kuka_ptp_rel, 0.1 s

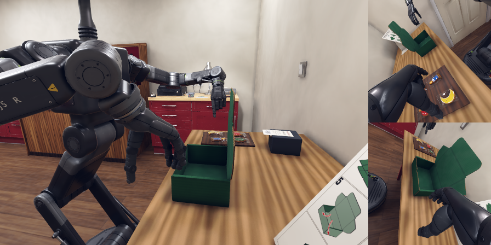R joints 38 66 -28 107 93 -78 -34, 411 -306 997, -3 -5 -100, 45 89 -6, 84, tips 15 -3 124, 21 96 126, 4 97 125, -13 96 122, -27 94 107. L joints 49 68 -42 91 109 -81 -65, 423 355 981, 0 0 -100, -17 99 0, 72, tips 15 12 123, 15 -105 124, 6 -43 74, -10 -40 66, -21 -39 60. Torso joints 340. Base. Camera 592 -624 1189, -32 91 -25, 95 32 -2

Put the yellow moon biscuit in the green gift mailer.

R: GRIP(84.1)
L: PTP_REL {A1 -1.21, A2 -0.16, A3 -0.20, A4 -0.44, A5 -0.26, A6 1.03, A7 -1.06}
L: GRIP(71.3)
L: SET_thumb({thumb_x 0.0, thumb_y -1.1, thumb_z -0.6})
L: SET_index({index_x 0.1, index_y 1.0, index_z -0.1})
